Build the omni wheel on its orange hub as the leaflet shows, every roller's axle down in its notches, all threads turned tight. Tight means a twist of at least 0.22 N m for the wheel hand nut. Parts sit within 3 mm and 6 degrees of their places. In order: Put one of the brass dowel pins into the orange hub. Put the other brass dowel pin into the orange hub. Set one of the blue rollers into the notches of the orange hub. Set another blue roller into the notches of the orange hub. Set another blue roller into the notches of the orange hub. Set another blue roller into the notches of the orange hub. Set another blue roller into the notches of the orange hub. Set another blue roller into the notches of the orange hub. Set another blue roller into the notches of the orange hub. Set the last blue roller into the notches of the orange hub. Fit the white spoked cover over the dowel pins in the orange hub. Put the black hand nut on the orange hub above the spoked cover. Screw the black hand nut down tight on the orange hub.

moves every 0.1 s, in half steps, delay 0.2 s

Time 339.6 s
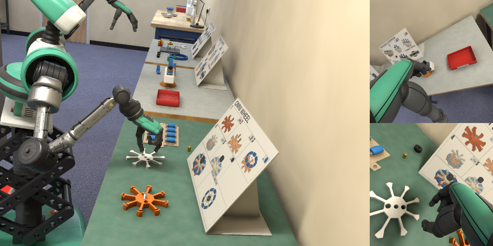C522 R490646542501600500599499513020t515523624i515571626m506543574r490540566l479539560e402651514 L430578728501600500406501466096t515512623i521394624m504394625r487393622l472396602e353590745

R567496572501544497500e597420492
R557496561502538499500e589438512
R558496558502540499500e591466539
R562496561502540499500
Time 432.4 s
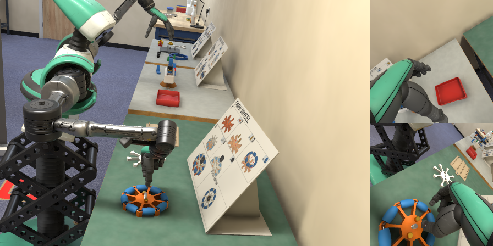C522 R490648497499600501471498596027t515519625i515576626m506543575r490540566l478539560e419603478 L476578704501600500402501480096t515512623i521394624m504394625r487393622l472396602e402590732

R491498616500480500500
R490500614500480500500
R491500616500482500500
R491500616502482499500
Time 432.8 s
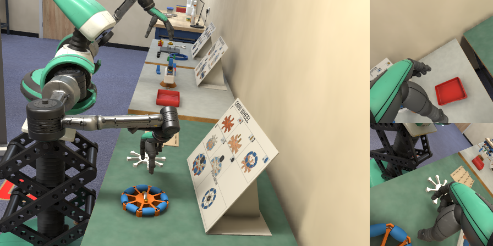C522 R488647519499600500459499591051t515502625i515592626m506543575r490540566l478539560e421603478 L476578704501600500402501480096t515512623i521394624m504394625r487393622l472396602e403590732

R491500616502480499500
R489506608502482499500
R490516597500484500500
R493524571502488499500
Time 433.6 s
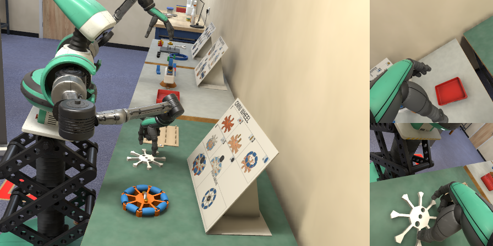C522 R485653554500600500441500581051t515502625i515592626m506543575r490540566l478539560e440602482 L476578704501600500402501480096t515512623i521394624m504394625r487393622l472396602e403590732

hold
R500500500
hold
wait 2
R502518499504500503500t500503500i500496500
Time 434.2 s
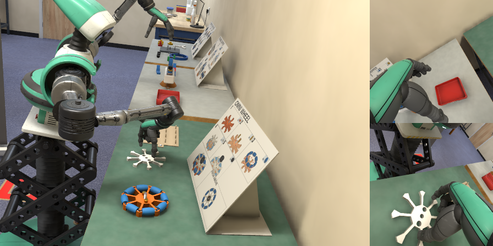C522 R485654554500600500441500581051t515502625i515592626m506543575r490540566l478539560e440602482 L476578704501600500402501480096t515512623i521394624m504394625r487393622l472396602e402590732

R503534496506500504500
R503542496t500503500i500496500
R501534497t500503500i500496500
R500524500t500503500i500496500
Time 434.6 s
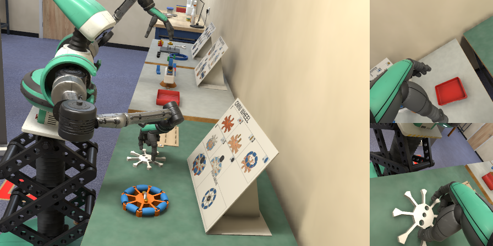C522 R485658554498600502441497581047t515504625i515588626m506543575r490540566l478539560e440603482 L476578704501600500402501480096t515512623i521394624m504394625r487393622l472396602e402590732

R500514500t500503500i500496500
R500508500t500503500i500496500
Rt500504500i500496500
Ri500496500
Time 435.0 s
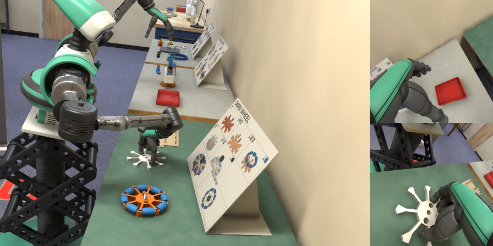C522 R486662554499600502441497581043t515506625i515584626m506543575r490540566l478539560e441603483 L476578704501600500402501480096t515512623i521394624m504394625r487393622l472396602e402590732

Ri500495500
Rt500505500i500495500
Ri500495500
Rt500505500i500494500
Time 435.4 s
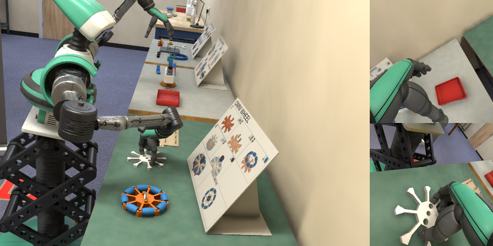C522 R486662554499600502441498581040t515506624i515579626m506543575r490540566l478539560e441603483 L476578704501600500402501480096t515512623i521394624m504394625r487393622l472396602e402590732

Rt500506500i500494500
Ri500499500
Rt500509500i501493498m500500499r500500499l501500499
Rt500517499i501485496m500500497r500500497l501500497
Rt501524498i502479495
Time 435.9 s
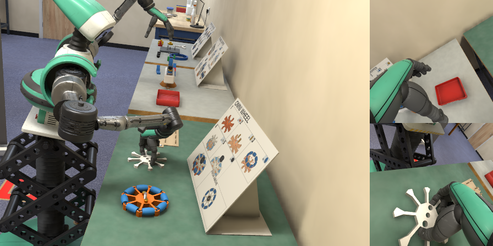C522 R486662554499600502441498581038t515506624i515574626m506543575r490540566l478539560e441603483 L476578704501600500402501480096t515512623i521394624m504394625r487393622l472396602e402590732

Rt501523498i502482496m500500497r500500497l501500497
R498504501t501524498i502482496m500500497r500500497l500500498
R498502501m500500497r500500497l500500498
R498500501m500500497r500500497l500500498
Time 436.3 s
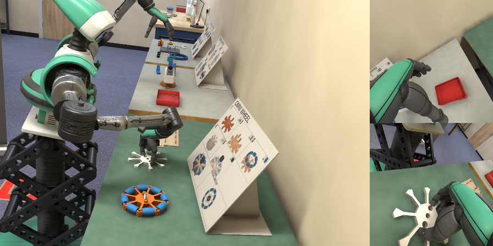C522 R486662554499600502441498581036t515507624i515571625m506543571r490540563l479540557e441603483 L476578704501600500402501480096t515512623i521394624m504394625r487393622l472396602e402590732

hold
Rm500500497r500501497l500501498
R498500501
Rm500500497l500501498
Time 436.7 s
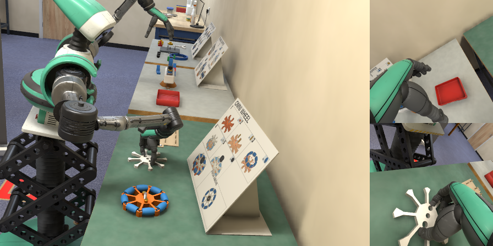C522 R486662554499600502441498581036t515507624i515571625m506543568r491540560l479540554e441603482 L476578704501600500402501480096t515512623i521394624m504394625r487393622l472396602e402590732

Rr499501498
R500500500m500501498l500501499
hold
Rm500501499r500502499l500501499
hold
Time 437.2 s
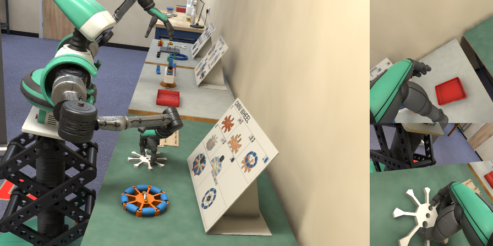C522 R486662554498600502441497581036t515507624i515572625m506544564r490541556l478541551e441603482 L476578704501600500402501480096t515512623i521394624m504394625r487393622l472396602e402590732

hold
R500480500
R500456496
R500432478500504500500
R502422454501512502500
R505438421501516502500
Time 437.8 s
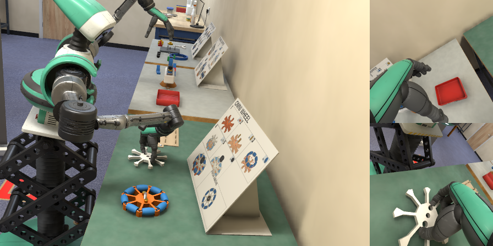C522 R486658553498600502441497581036t515508624i515572625m506545563r490543556l478542551e440603482 L476578704501600500402501480096t515512623i521394624m504394625r487393622l472396602e402590732

R508466395500518500500
R508488382500518500500
R508496377498520501500
R508498377498520501500
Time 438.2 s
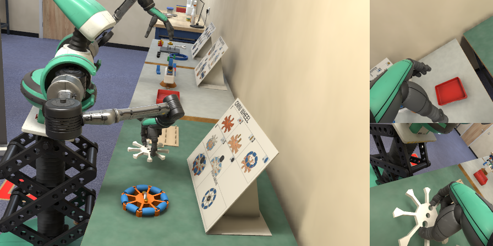C522 R487646540499600503449496586036t515508624i515572625m506545563r490543556l478542551e430601480 L476578704501600500402501480096t515512623i521394624m504394625r487393622l472396602e402590732

R508498377498520501500e467506496
R509498379498518501500
R509500379498518501500
R509508384498516501500
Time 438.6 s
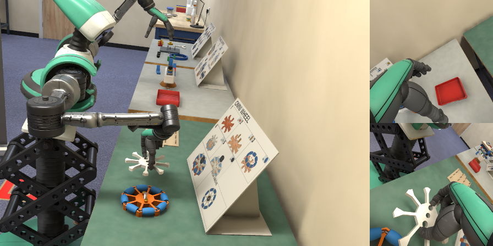C522 R488645515499600504462496592036t515508624i515572625m506545563r490543556l478542551e421601478 L476578704501600500402501480096t515512623i521394624m504394625r487393622l472396602e402590732

R508518395498514501500
R506528432498508501500
R503534470497504499500
R501526493
